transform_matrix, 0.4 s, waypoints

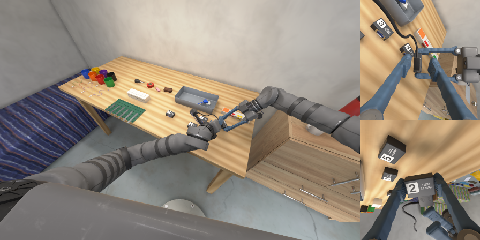R 562 -159 887, -13 62 -77, -94 -34 -11, 54. L 518 -98 947, 79 -37 -49, 7 -74 67, 35. Camera 96 14 1423, 64 12 -76, 18 -98 0
right matrix: 0.327 -0.936 -0.134 0.562 -0.708 -0.336 0.621 -0.159 -0.626 -0.108 -0.773 0.887; gripper: 0.054
left matrix: 0.613 0.069 0.787 0.518 0.562 -0.738 -0.373 -0.098 0.555 0.671 -0.491 0.947; gripper: 0.035

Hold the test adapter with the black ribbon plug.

right matrix: 0.137 -0.988 -0.073 0.572 -0.658 -0.146 0.739 -0.153 -0.741 -0.054 -0.670 0.893; gripper: 0.044
left matrix: 0.613 0.069 0.787 0.518 0.562 -0.738 -0.373 -0.098 0.555 0.671 -0.492 0.947
